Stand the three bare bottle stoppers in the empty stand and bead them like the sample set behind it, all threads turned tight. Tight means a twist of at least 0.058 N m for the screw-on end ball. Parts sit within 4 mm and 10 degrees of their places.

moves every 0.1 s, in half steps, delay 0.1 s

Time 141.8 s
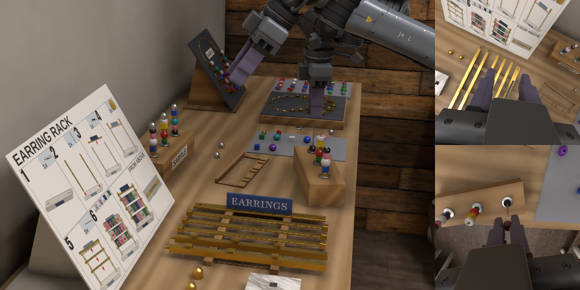C521 R557623628500600500495500600013e612575696 L507582557443582497494499600040e620575561

R500528500
R500526500
R500522500
R500532500
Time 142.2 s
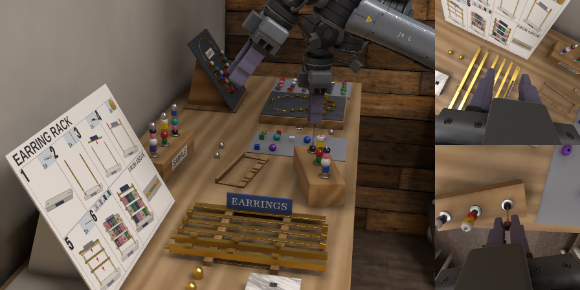C521 R557628628500600500495500600013e614575694 L507582557443582497494499600040e620575561

R500544500
R500548500
R500544500
R500536500
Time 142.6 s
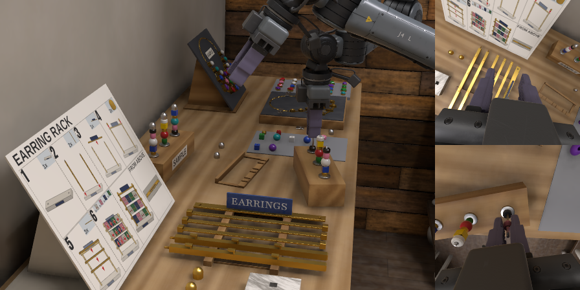C521 R557638628500600500495500600013e619575690 L507582557443582497494499600040e620575561

R500528500500500500510
R500516500
hold
hold
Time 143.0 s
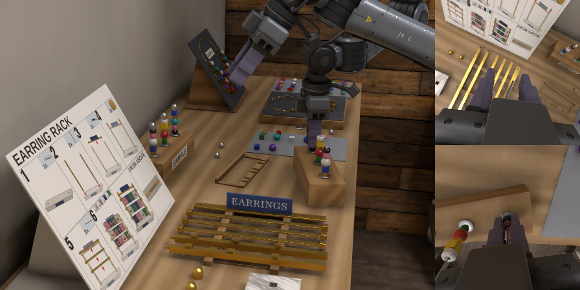C521 R557643628500600500495500600014e622575686 L507582557443582497494499600040e620575561

hold
hold
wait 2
R500474500
R499444502500504500500
